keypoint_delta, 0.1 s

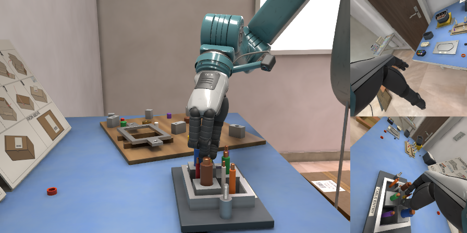R 53 192 532, 0 100 0, -44 0 -90, 7, tips 15 31 125, 15 62 126, 6 44 74. L 442 19 4, 0 100 0, 49 0 87, 96, tips 15 12 123, 21 -106 124, 4 -106 125. Base. Camera 267, 0 23 97, 100 2 0

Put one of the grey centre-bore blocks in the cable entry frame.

R500501500502499504498499496t500500500i500500500m500499500 L500500500
